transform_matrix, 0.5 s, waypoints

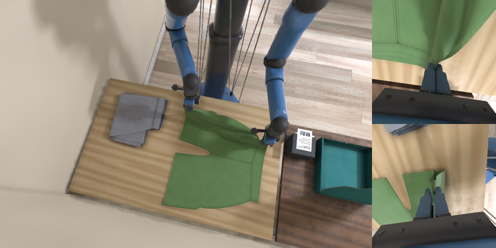R 245 -192 136, 15 -4 -99, -95 28 -15, 10. L 419 194 81, 7 -2 -100, -95 30 -7, 6. Base. Camera 731 -197 1280, -33 -1 -94, 1 100 -2
right matrix: -0.279 -0.949 0.148 0.245 -0.960 0.277 -0.036 -0.192 -0.007 -0.152 -0.988 0.136; gripper: 0.010
left matrix: -0.300 -0.951 0.070 0.419 -0.954 0.299 -0.022 0.194 0.000 -0.073 -0.997 0.081; gripper: 0.006
base: 0.000 0.000 0.000

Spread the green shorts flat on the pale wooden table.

right matrix: -0.269 -0.934 0.234 0.286 -0.963 0.263 -0.057 -0.203 -0.008 -0.241 -0.970 0.177; gripper: 0.006
left matrix: -0.300 -0.951 0.072 0.442 -0.954 0.299 -0.021 0.189 -0.001 -0.075 -0.997 0.104; gripper: 0.005
